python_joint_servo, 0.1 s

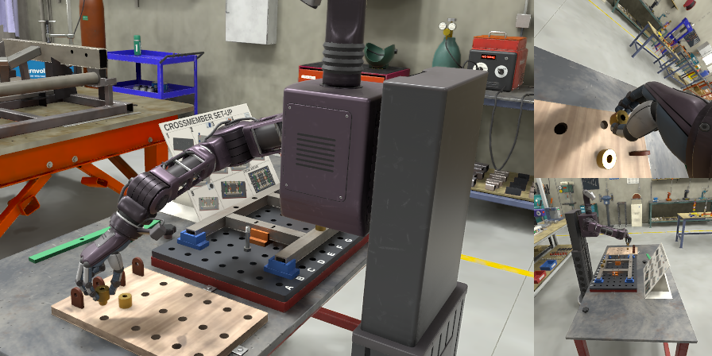R joints 71 3 -99 93 46 -52 43, 412 198 55, 0 0 -100, 49 87 0, 18, tips 13 23 104, 20 53 105, 5 54 105, -8 36 47, -18 35 43. Torso joints 694. Base. Camera -338 837 588, 50 -81 -31, -84 -54 3
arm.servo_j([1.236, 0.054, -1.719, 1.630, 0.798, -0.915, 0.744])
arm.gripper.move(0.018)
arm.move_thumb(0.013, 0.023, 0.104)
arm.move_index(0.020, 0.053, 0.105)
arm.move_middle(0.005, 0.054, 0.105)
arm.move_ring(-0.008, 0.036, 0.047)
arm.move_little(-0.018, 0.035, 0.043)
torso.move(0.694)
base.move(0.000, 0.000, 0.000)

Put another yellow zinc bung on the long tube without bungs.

arm.servo_j([1.247, 0.058, -1.713, 1.645, 0.807, -0.925, 0.745])
arm.gripper.move(0.003)
arm.move_thumb(0.014, 0.037, 0.100)
arm.move_index(0.019, 0.045, 0.103)
arm.move_middle(0.005, 0.048, 0.102)
arm.move_ring(-0.008, 0.035, 0.048)
base.move(0.000, 0.000, -0.001)
